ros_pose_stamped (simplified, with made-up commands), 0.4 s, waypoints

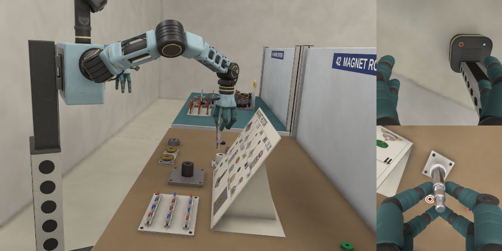R 540 -328 1013, 1 0 -100, 5 100 0, 9, tips 19 -13 130, 19 13 131, -19 5 128, -19 -5 128. L 310 350 1076, 0 0 -100, 0 -100 0, 112, tips 19 66 131, 19 -66 131, -19 -66 131, -19 66 131. Base. Camera -156 -1408 1314, 43 87 -23, 90 -43 5
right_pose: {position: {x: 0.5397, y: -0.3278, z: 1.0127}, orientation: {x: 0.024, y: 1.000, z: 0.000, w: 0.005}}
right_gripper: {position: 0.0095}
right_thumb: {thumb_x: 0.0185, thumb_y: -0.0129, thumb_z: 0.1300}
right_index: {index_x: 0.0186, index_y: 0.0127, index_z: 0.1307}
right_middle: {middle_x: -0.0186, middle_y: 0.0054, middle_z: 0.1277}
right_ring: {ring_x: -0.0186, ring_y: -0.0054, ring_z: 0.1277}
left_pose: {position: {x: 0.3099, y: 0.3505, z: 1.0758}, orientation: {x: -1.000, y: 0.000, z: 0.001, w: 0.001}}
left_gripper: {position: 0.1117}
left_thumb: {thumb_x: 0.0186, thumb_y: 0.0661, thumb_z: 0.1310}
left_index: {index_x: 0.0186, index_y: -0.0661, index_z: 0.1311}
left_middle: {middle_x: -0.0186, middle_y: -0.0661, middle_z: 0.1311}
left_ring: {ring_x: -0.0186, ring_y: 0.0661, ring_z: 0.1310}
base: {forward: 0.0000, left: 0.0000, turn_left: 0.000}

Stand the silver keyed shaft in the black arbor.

right_pose: {position: {x: 0.4408, y: -0.3377, z: 1.0352}, orientation: {x: 0.024, y: 1.000, z: -0.001, w: 0.000}}
right_gripper: {position: 0.0000}
right_thumb: {thumb_x: 0.0186, thumb_y: 0.0015, thumb_z: 0.1234}
right_index: {index_x: 0.0186, index_y: -0.0100, index_z: 0.1185}
right_middle: {middle_x: -0.0186, middle_y: -0.0092, middle_z: 0.1197}
right_ring: {ring_x: -0.0186, ring_y: 0.0092, ring_z: 0.1197}
left_pose: {position: {x: 0.3097, y: 0.3506, z: 1.0759}, orientation: {x: -1.000, y: 0.000, z: 0.000, w: 0.001}}
base: {forward: 0.0000, left: -0.0001, turn_left: 0.000}
